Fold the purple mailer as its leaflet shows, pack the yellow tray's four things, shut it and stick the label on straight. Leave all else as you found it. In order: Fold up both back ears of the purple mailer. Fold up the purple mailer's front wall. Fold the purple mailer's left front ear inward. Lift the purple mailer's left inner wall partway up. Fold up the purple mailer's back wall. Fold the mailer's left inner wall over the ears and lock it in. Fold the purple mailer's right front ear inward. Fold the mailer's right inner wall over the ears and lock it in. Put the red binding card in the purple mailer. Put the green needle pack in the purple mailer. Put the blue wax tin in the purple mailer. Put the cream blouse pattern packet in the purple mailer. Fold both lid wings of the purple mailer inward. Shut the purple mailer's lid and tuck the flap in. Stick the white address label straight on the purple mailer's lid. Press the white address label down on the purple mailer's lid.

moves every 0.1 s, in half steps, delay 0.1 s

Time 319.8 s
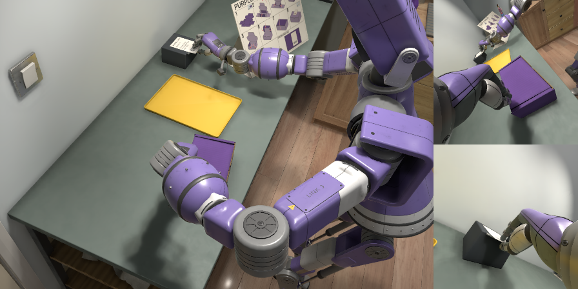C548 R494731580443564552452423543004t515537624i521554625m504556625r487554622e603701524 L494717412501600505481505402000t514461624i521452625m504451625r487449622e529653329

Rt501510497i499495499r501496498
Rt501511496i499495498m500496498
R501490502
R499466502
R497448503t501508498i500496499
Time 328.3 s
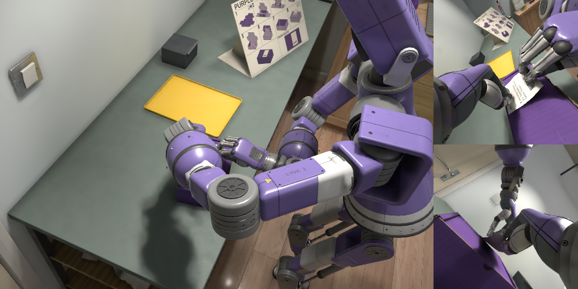C548 R518723435432554549439421502000t514540623i521552625m504553623r488552621e593721482 L499726440501600505481505402000t514461624i521452625m504451625r487449622e517656349

L502504506
Rt500506498m500498500
Li500499500
hold
hold
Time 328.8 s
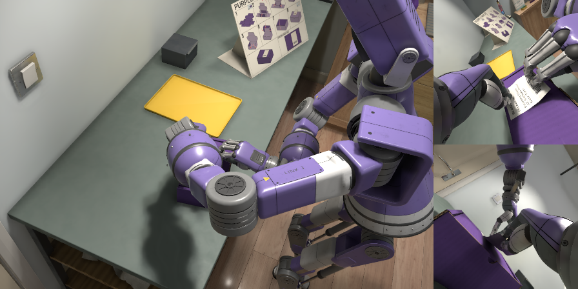C548 R519724435432554549439421502000t514540623i521552625m504553624r488552621e593721482 L500726440501600505481505402000t514461624i521452625m504451625r487449622e517656350

hold
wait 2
R499500498
R501500496
L500508500
L502518499
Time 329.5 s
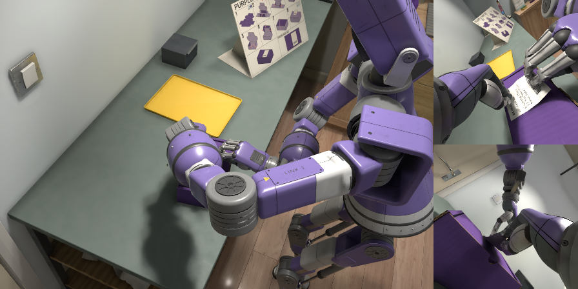C548 R519724434432554549439421502000t514540623i521552625m504553624r488552621e593721481 L500726440501600505481505402000t514461624i521452625m504451625r487449622e517657350

L502522499
Rt500505499i500496499 L500522500
Rt500502500i500499500m500499500 Lt501491497i500501499m500501499
Rt500499500i500501500m500501500 Lt502479492i499508496m500505498
Rm500502500r500502500 Lt504469485i498515492m500508496
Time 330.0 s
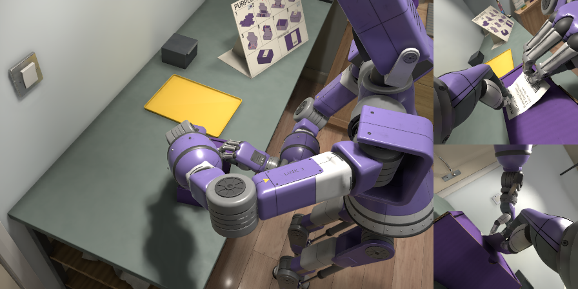C548 R519724434432554549439421502000t514540624i521552625m504552624r488552621e593721481 L500729440501600505481506402000t514461624i521452625m504451625r487449622e517658350

Rt500498499i500502499m500503500r500503500 Lt505470485
Rt500498499i500502499m500504500r500504500
Rt500494500i500507500m500507500r500508500
Rt500490501i500510501m500509501r500509501 L499512498t506473487i498516492m502506497
Rt500489501r500508501
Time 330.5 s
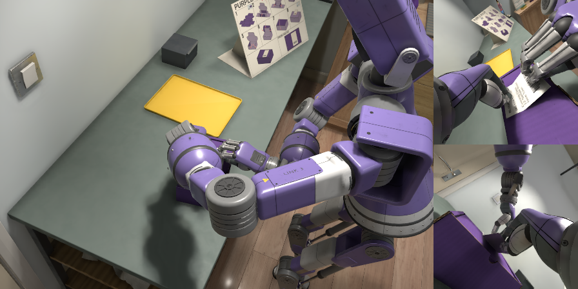C548 R519724434432554549439421502009t515535624i521558624m504559624r488558621e593721481 L500729440501600506481506402000t513455622i521452625m503453624r487449622e517658350

Rt500491501
Rt500494500i500502500
Rr500501500
hold
Rt499499500 Lt505477489i498515493m501506497
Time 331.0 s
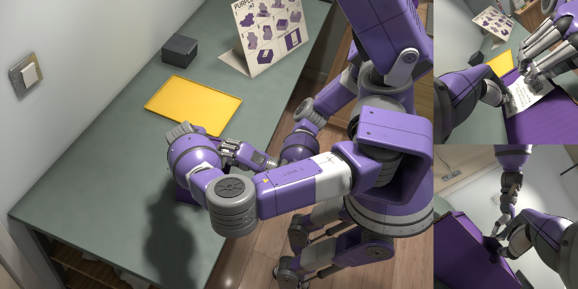C548 R519724434432554549439421502025t516524624i521564625m504564625r488564622e593721481 L500729440501600506481506402000t513454623i522451625m504452624r487449622e517658350

Rt498500500
Rt498501500
Rt498502500 Lt505476488
R512496497t498502500 Lt505476487i499517492m500507496
R524490496t499502500e519508493 Lt505475487
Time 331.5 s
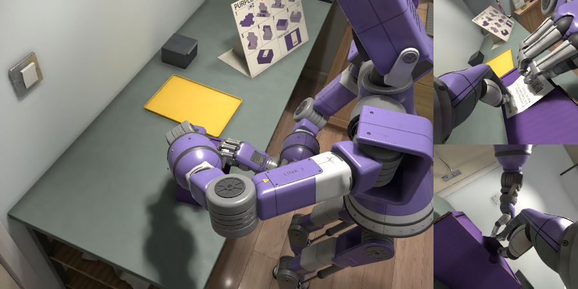C548 R519724434432554549439421502024t515525624i521565625m504564625r488565622e594721481 L500729440501600506481506402000t513455623i520450625m505451624r487449622e517658350

R528476495t500503500e528512489 Lt505474486i499519491m500508496
R526464495t501503500 Li497517491
R516472498
R504492499
Li499518491
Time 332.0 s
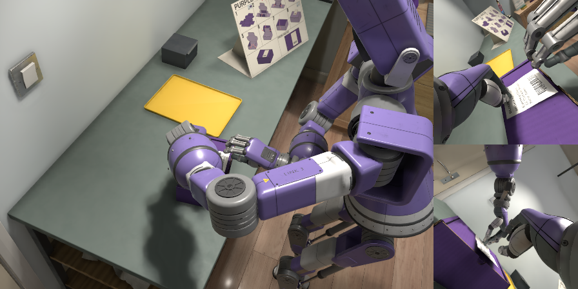C548 R525718433432554549439421502021t515529624i521565625m504564625r488565622e598723480 L500729441501600506481506402000t513453622i520450625m504451624r487449622e517658350

hold
L499508498
L499492498t505479489i499515493m500506497e498486501
L499474498498498501500t504484491i500512495m500504498
L500472494500486500500t503495496i501503499m499497500r500493501
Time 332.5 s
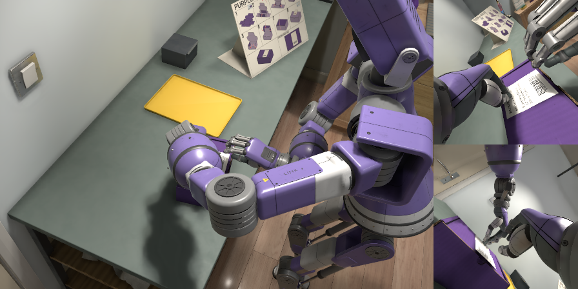C548 R525718433432554549439421502021t515529624i521565625m504564625r488565622e598723479 L500729440501600505481505402000t513453622i520450625m504451625r487449622e517657350

L504486482500472500500t501517501i502486502m498482503r500482501
L505496478500464500500t500528503i498471502m499476502r500479500
R498502501499500498500t500502500i500498500m500497500r500497500 L504498476499462498500t500530503m500480501r500480499
R490502503497492488500t500505500i500496500m500495500r500495500 L504498476499462498500t500520501i499483499e511468479
R481502505494484477500i500496500m500495500 L504498476499464498500i499494499m502493499
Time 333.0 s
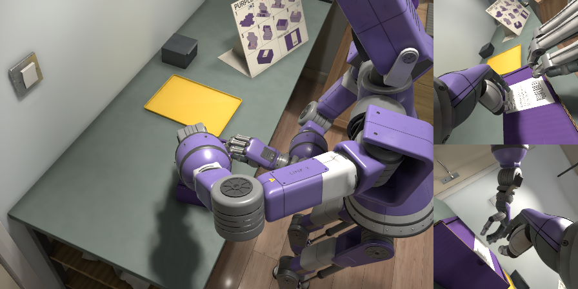C548 R525718433432554549438421502020t515529624i521564625m504564625r488564622e598723479 L500725436500600505505505400033t514476624i523427627m502429627r487428622e519651344

R477502508490480471500t500504500i500496500m500495500r500495500 L504496476500464500500t501503500
R477504508490480471500t500504500i500496500m500495500r500495500 L504498474498464501500
R477502506490478471500t500504500i500496500m500495500r500495500 L504496474499462498500
R475502507490478471500t500504500i500495500m500495500r500495500 L504498474499462498500t501499500i499501499m500500499
R475502507490478471500t500504500i500495500m500495500r500495500e477482529 L504498474500462500500
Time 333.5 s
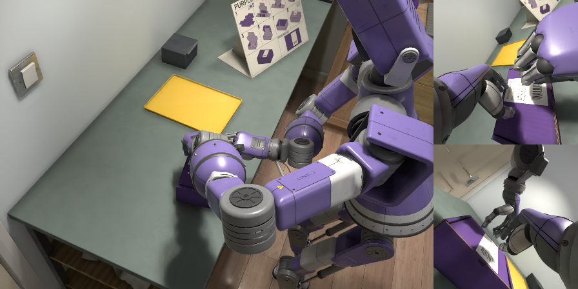C548 R519719434440573533421438495006t515536624i521558625m504555625r488556622e596721486 L501724429499600504538504408049t514485624i522421626m504422626r487422622e524649337

R473502507490478471500t500504500i500495500e473480530 L503498472498462501500t500499501
R475504507492478471500t500505500i500496500e474478526 L503498470500464500500
R474504505490478471500t500507498i500496499m500497499e473478524 L505498472500464500500
R474504505490480471500t502518492i499489495m501495497e473476522 L507498471500464500500
R475506507490480471500t502521491i499487495m501494497e471474522 L506498469500462500500
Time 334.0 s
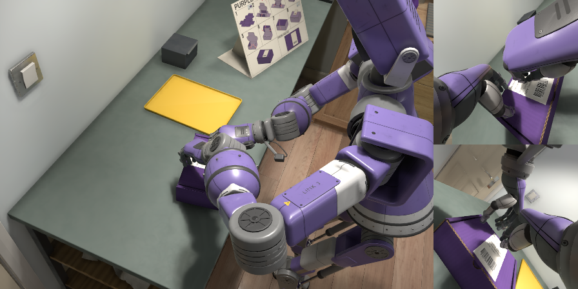C548 R512721435459590515409462480000t515542624i521552626m504550625r488551622e587714494 L503723421497600503570504428047t515484625i521422625m504422625r487422622e529654329

R475504507490478471500t501511496i499493497m500497499e470474520 L506498469500464500500
R473506507490478470500t500501499i499498499m499500500e467472517 L506502469498464499500
R474506505490478470500i499498499 L507516473498466499500
R472506503490480471500t500501499 L506534476500470500500
R462516497491482473500m501500500 L504544484500482500500
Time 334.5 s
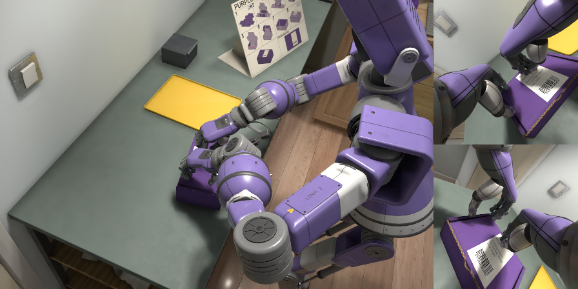C548 R507722436481598503407483466000t515543623i521552625m503549625r488551622e581709498 L504724414497600502588504452047t515484625i521422625m504422625r487422622e530656328

R459526492492484479500 L501540496
R471532493495490489500 L500526500e494504508
R493534496 Lt502499500
R521524494
R543510491 Lt503499500
